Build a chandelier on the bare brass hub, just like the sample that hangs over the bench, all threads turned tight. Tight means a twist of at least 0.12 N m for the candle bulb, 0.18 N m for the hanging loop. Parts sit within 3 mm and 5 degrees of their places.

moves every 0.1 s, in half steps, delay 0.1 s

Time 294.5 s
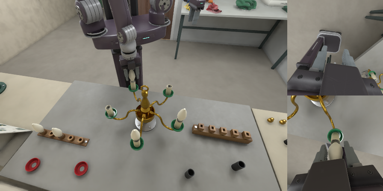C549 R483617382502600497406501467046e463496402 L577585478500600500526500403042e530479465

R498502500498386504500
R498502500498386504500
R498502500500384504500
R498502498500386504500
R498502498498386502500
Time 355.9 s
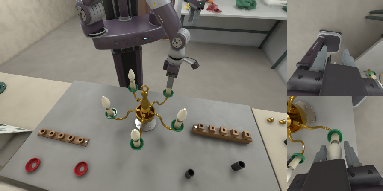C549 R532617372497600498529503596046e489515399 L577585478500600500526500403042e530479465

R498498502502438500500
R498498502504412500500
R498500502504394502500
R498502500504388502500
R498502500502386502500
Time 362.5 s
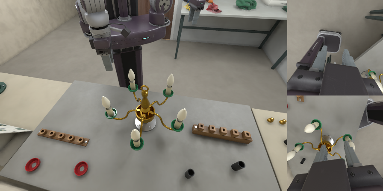C549 R463582364500600498490502600046e441480413 L577585478500600500526500403042e530479465

R377492540500546502500e464476544 Le498500500
R380494548502544502500e471484549
R383496556502544502500e479490552
R385498562502542504500e489492549
R390500569502542504500e496494545
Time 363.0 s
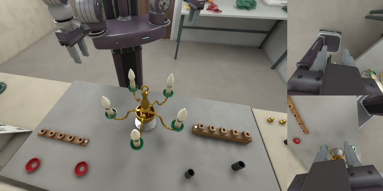C549 R432580373501600499530501595046e432475425 L576585478500600500526500403042e530479465

R395502573502540504500e502494536
R397504576502538504500
R399506580502536504500
R402508584502534502500
R408510585502532502500
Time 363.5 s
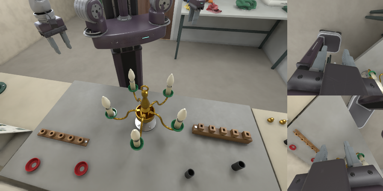C549 R401579394501600498564500577046e431474432 L576585478500600500526500403042e530479465

R417514580504528504500
R431518571504522504500
R453520551504514504500
R471520529502508504500
R487514513502504502500
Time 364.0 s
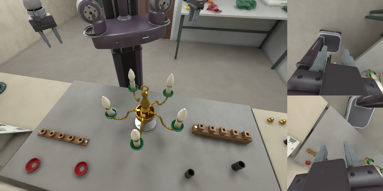C549 R382582412501600499579500561046e424475430 L576585478500600500526500403042e530479465

hold
hold
hold
hold
hold
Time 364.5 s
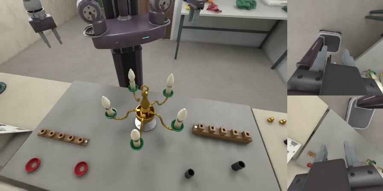C549 R380584414500600499580500559046e422475430 L576585478500600500526500403042e530479465

R502502498
hold
hold
hold
hold
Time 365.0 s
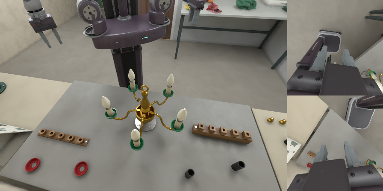C549 R380584414500600500581500559046e422475430 L576585478500600500526500403042e530479465

hold
hold
hold
hold
hold
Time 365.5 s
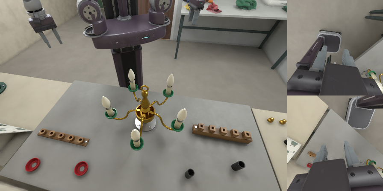C549 R380584414500600500581500559046e422475430 L576585478500600500526500403042e530479465

done
